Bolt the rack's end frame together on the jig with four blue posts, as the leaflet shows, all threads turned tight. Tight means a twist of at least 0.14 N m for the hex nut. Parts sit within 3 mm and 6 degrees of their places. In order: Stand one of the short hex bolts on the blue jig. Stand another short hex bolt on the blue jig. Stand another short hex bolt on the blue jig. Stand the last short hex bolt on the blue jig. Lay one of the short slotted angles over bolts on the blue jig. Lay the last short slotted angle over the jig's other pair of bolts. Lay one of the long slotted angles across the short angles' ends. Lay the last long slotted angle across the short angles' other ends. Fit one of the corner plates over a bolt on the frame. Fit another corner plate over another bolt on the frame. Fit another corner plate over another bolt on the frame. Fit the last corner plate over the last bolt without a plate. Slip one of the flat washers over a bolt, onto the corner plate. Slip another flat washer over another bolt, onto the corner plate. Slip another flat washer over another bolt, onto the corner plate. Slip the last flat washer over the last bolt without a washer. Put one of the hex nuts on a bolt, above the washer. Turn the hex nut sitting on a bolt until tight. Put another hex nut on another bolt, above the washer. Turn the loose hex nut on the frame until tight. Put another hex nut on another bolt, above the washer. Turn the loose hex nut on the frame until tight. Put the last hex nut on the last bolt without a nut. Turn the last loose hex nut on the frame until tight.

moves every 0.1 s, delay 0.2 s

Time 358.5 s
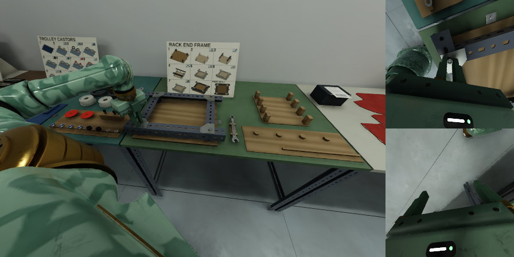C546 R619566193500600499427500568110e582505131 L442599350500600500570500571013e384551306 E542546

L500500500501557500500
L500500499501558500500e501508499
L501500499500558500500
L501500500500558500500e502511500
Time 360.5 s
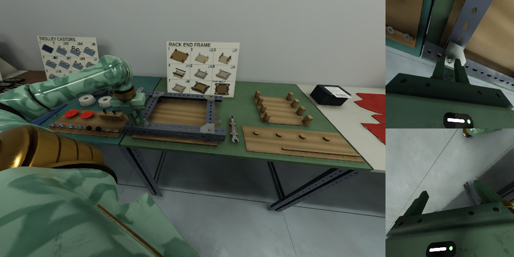C546 R619566193500600499427500568110e582505131 L442599349500600500598500517023e384553306 E542546

L499500499500442500500
L500499500500443500500e499494499
L500499500500442499500
L500500500500442499500e500494500
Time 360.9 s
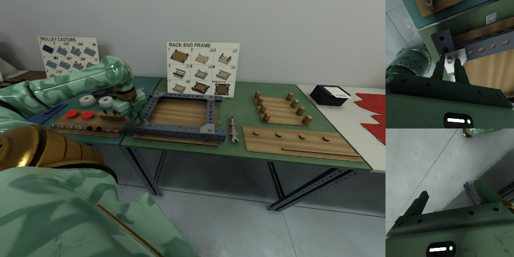C546 R619566193500600499427500568110e583505131 L443599350500600500553500585023e384551306 E542546

L499500500500442500500
L499499500500442500500e501495501
L500499499500442499500
L500500499500443499500e500495500
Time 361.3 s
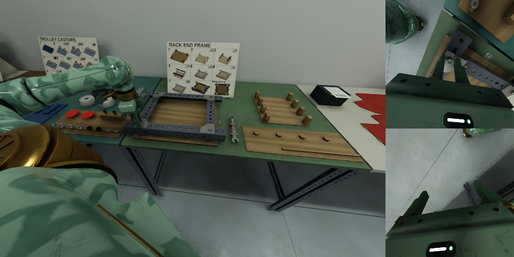C546 R619566193500600499427500568110e583505131 L442599350500600500472500596023e384548306 E542546

L500500500499443500500
L500499500499442499500e499495500
L500500500500442499500
L500499500500442500500e500496500
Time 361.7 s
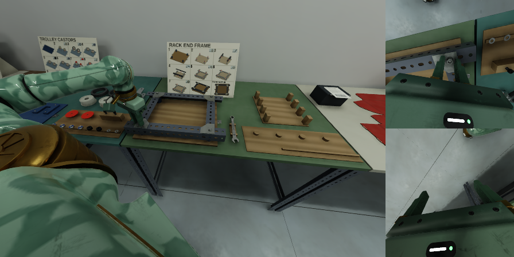C546 R619566193500600499427500568110e583505131 L443599350500600500410500544023e384545307 E542546

L499500499500442500500
L500499500500442500500
L500499500500443499500e500495500
L500499500500447499500
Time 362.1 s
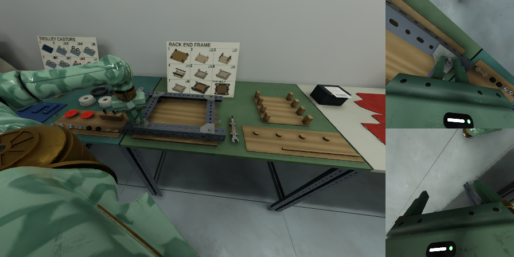C546 R619566192500600499427500568110e582505131 L442599349500600500407500462023e384542306 E542546

L500500500500466499500
L500500500500487500500
hold
L499499499500500500500
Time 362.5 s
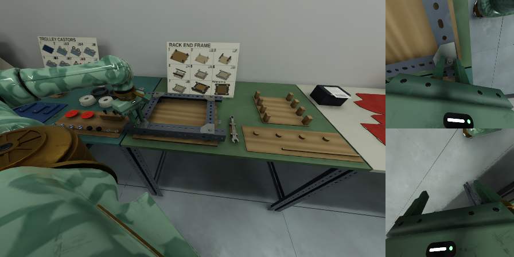C546 R619566193500600499427500568110e582505131 L443599350500600500446500416023e384540307 E542546

L499500499500502500486
L500500500500512500500
L500500500500524500500e501505501
L500500500500539500500
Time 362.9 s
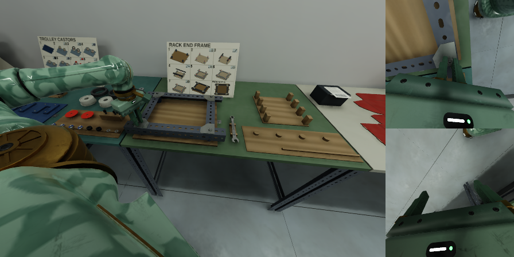C546 R619566193500600499427500568110e583505131 L442599350500600500444500417012e384540306 E542546

L500500500500551500500
L500500500501557500500e499506499
L500500500501558500500
L500500500500558500500e501507501
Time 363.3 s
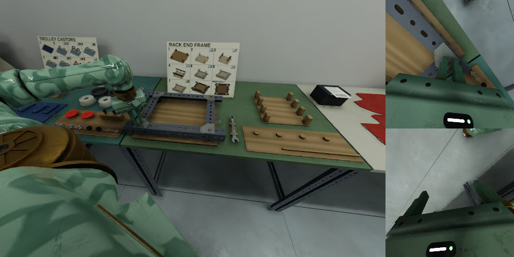C546 R619566193500600499427500568110e582505131 L442599350500600500407500463012e384542306 E542546

L500500500500558501500
L500500500500557501500e501507501
L500501500500558500500
L500501500500558500500e501507501
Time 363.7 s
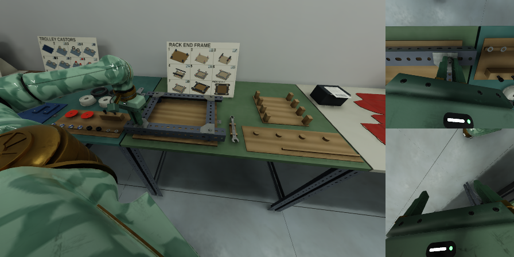C546 R619566193500600499427500568110e582505131 L442599350500600500411500545012e384544306 E542546

L500501500501558500500
L500501500501558500500e499508499
L500501500500557500500
L500501500500558500500e500507501
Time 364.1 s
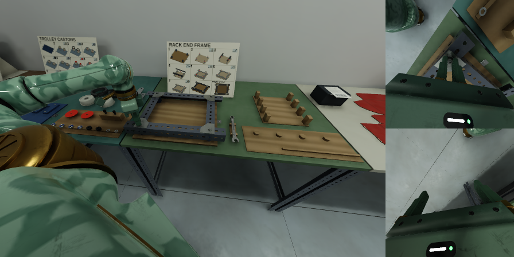C546 R619566193500600499427500568110e582505131 L443599350500600500474500596012e384547306 E542546

L500501499500558501500
L500501499501557500500e501508500
L500501499500557500500
L500501500500558500500e502509499
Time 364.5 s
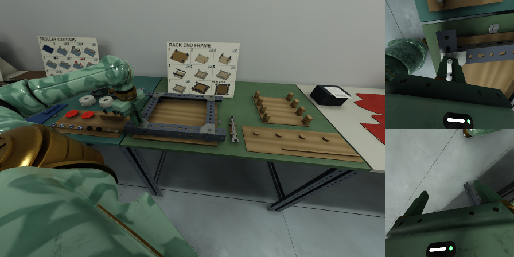C546 R619566193500600499427500568110e583505131 L442599350500600500554500584012e384549307 E542546

L500501500500558500500
L500501500501558500500e502511499
L501501500500558500500
L501501500500558500500e502511500
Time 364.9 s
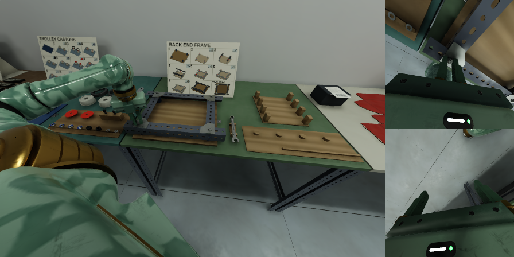C546 R619566193500600499427500568110e582505131 L442599350500600500599500517012e385552307 E542546

L500501499500558500500
L501501499500557499500
L501501499500554499500e502511499
L501501499500534499500
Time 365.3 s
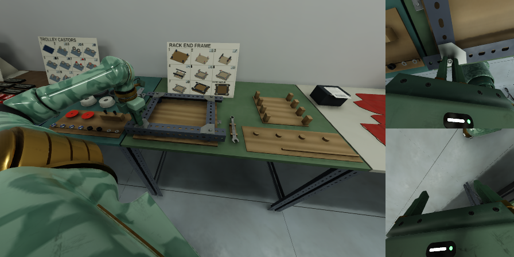C546 R619567193500600499427500568110e583505131 L443599350499600500578500438012e386557307 E542546

L501501499500513500500
L501501499500502500500
hold
L500500500500500500500
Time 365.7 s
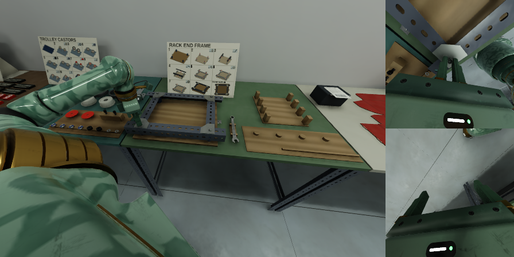C546 R619566193500600499427500568110e583505131 L443599350499600500547500412012e386559307 E542546

hold
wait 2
L500500500500500500500
hold
hold
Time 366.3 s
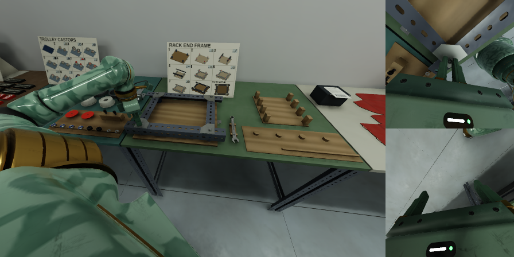C546 R619566193500600499427500568110e583505131 L442599350499600500546500411012e386559307 E542546

hold
L500500500500498500511
L500500500500487499500
L500500499500475499500
L500500499500460499500e497494498
L500500500500449500500e497493499
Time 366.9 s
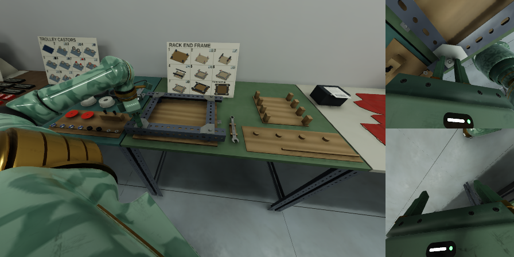C546 R619566193500600499427500568110e583505131 L442599350500600500557500418023e386559307 E542546

L500500500500444500500
L500499500500443500500e497491499
L499499499500442500500
L499499500500442500500e499493500
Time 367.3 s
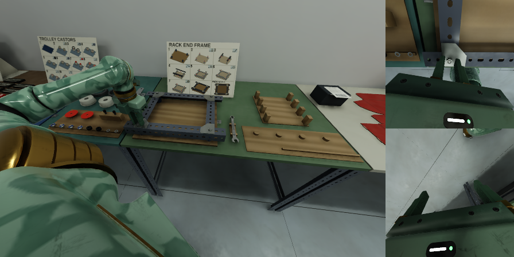C546 R619566193500600499427500568110e582505131 L442599350500600500597500476023e385555306 E542546

L500500500500442500500
L500499500500442499500e499495499
L500500500500442499500
L500500500500442500500e499494500
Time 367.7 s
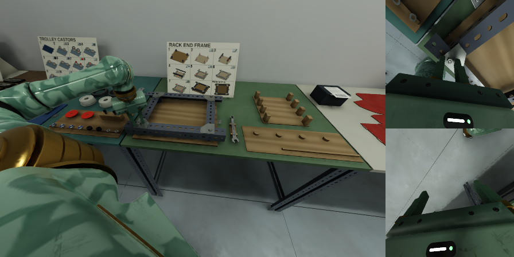C546 R619566193500600499427500568110e583505131 L442599350500600500583500556023e384551306 E542546

L500500500499443500500
L500499500500443500500e499495500
L499499499500442500500
L499499499500442499500
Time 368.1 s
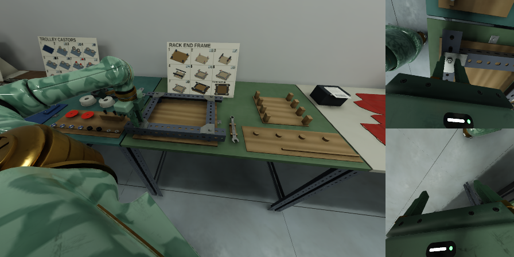C546 R619566193500600499427500568110e583505131 L443600350500600500513500599023e384549306 E542546

L500500500500443499500e501495501
L500500500500442499500
L500499500500443499500
L499499500499442500500e500495501
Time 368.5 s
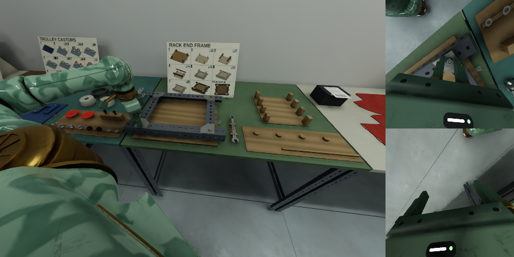C546 R619566193500600499427500568110e583505131 L442599350500600500436500576023e384546306 E542546

L500500500499442500500
L500500500500442499500
L500500499500443499500e500495499
L500499499500443500500
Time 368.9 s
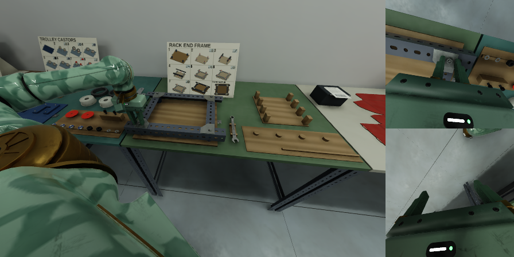C546 R619566193500600499427500568110e583505131 L443600350500600500400500503023e384544307 E542546

L500499500500442500500e501496501
L500499500500446499500
L500499500500466499500
L499500500500487500500
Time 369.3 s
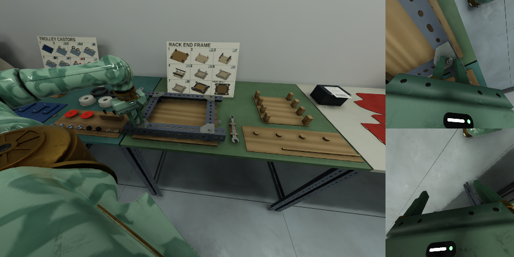C546 R619566193500600499427500568110e582505131 L442599349500600500431500428023e384541306 E542546

hold
hold
L500499499500512500483
L500499499500525500500e501505501
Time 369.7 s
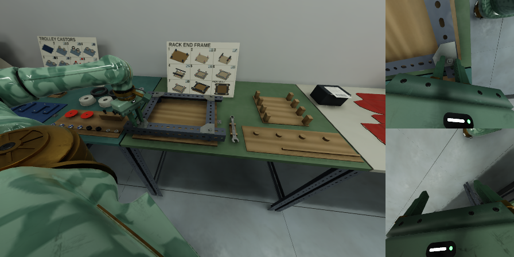C546 R619566193500600499427500568110e582505131 L442599350500600500447500415023e384540306 E542546

L500500500500539500500
L500500500500548500500
L500500499500552500500e501506501
L500500499500553500500
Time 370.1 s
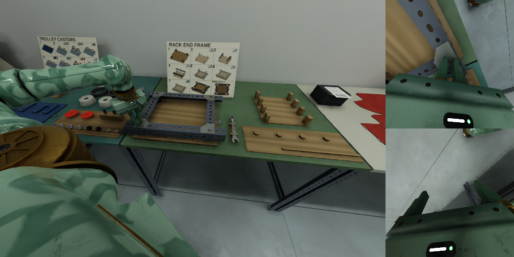C546 R619566193500600499427500568110e582505131 L442599350500600500417500444012e384541306 E542546

L500500499500554500500
L500500499500553501500e499506500
L500500499500553501500
L499500499500554500500
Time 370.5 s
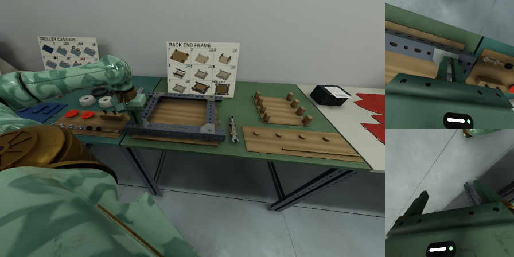C546 R619566193500600499427500568110e582505131 L442599350500600500401500517012e384543306 E542546

L499500499500553500500e501507500
L499500499500553501500
L499500499500553501500
L499500499500554500500e500507500
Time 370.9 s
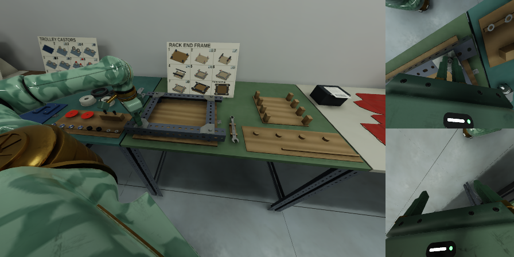C546 R619566193500600499427500568110e583505131 L442599350500600500441500581012e384545306 E542546

L499500500500553500500
L499500500500553500500
L499500500501553501500e500506500
L499501500501554501500
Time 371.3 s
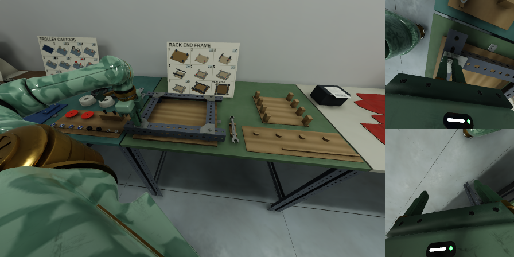C546 R619566193500600499427500568110e582505131 L443599350501600499514501599012e384548306 E542546

Re500500500 L500501500501553500500e501509500
L500501500500553500500
L500501500500553500500e502509500
L500501500500553500500
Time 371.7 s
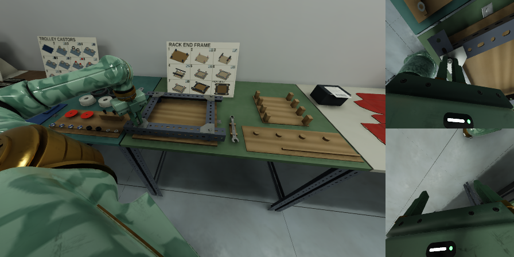C546 R619566193500600499427500568110e582505131 L442599350500600500580500561012e384551306 E542546

L500501500501553500500
L500501500501554500500e501508499
L500501500500554500500
L500501500500553500500e501511499
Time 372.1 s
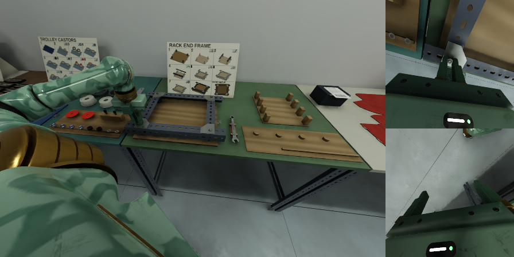C546 R619567193500600499427500568110e583505131 L443600350500600500599500488012e385554307 E542546

L500501500500553500500
L500501500500550500500e502513499
L500501499500533500500
L501501499500514500500
